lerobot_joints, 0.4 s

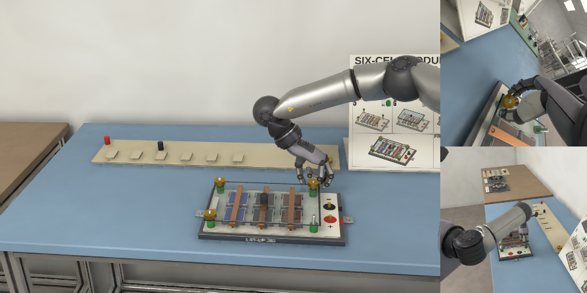R joints 98 15 56 57 117 107 5, 509 -136 57, -1 -2 -100, -87 -49 2, 32, tips 13 17 104, 20 62 106, 5 62 105, -8 34 55. Torso joints 794. Base. Camera -166 706 694, 68 -57 -45, -66 -75 -5
{"j1.pos": 97.5, "j2.pos": 15.1, "j3.pos": 56.4, "j4.pos": 56.8, "j5.pos": 117.5, "j6.pos": 106.8, "j7.pos": 5.2, "grip.pos": 40, "thumb_x.pos": 12.7, "thumb_y.pos": 16.9, "thumb_z.pos": 104.4, "index_x.pos": 19.9, "index_y.pos": 61.5, "index_z.pos": 105.5, "middle_x.pos": 5.4, "middle_y.pos": 61.7, "middle_z.pos": 105.4, "ring_x.pos": -8.2, "ring_y.pos": 34.0, "ring_z.pos": 55.2, "t1.pos": 794.2, "forward.pos": 0.0, "left.pos": 0.0, "turn_left.pos": 0.0}

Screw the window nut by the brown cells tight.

{"j1.pos": 109.1, "j2.pos": 20.0, "j3.pos": 49.5, "j4.pos": 90.0, "j5.pos": 90.1, "j6.pos": 91.1, "j7.pos": -28.6, "grip.pos": 40, "thumb_x.pos": 12.8, "thumb_y.pos": 16.8, "thumb_z.pos": 104.4, "index_x.pos": 20.2, "index_y.pos": 61.9, "index_z.pos": 105.5, "middle_x.pos": 5.2, "middle_y.pos": 61.8, "middle_z.pos": 105.4, "ring_x.pos": -8.2, "ring_y.pos": 34.1, "ring_z.pos": 55.6, "t1.pos": 793.9, "forward.pos": 0.2, "left.pos": 0.1, "turn_left.pos": 0.0}
